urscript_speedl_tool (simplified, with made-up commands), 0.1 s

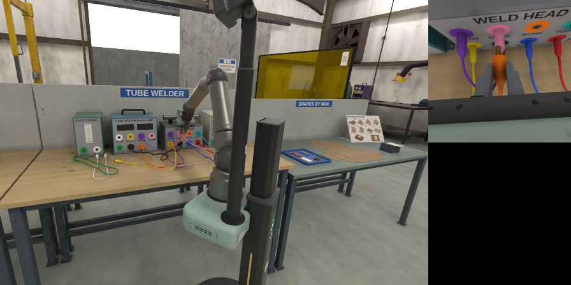R -190 382 1500, -23 83 51, 92 0 40, 18. Base. Camera 530, 1 28 96, 100 -5 0

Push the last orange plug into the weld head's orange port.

speedl(in_tool([-0.003, 0.180, 0.086, 0.00, 0.00, 0.00]), a=5)
rq_move(255)
set_base([0.000, 0.000, 0.00])
